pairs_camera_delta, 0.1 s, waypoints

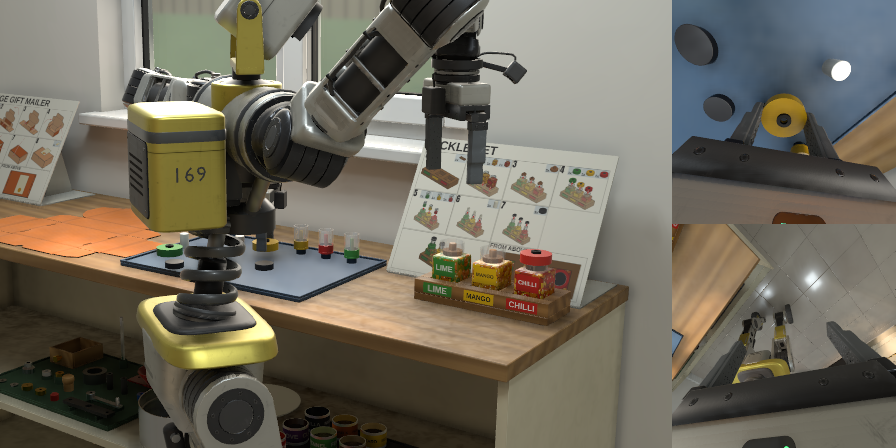R 164 -79 1441, -1 97 23, 37 21 -90, 110. L -151 39 2204, -1 97 23, 17 -22 96, 54. Base. Camera 1427, 1 -97 -23

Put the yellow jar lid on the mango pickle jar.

R: position x=+0 y=+0 z=-1 | L: position x=+48 y=-24 z=-34 rotation rx=-0.2 ry=-6.9 rz=-1.5 grip=-6 | base forward=+0 left=+0 turn_left=+0.0
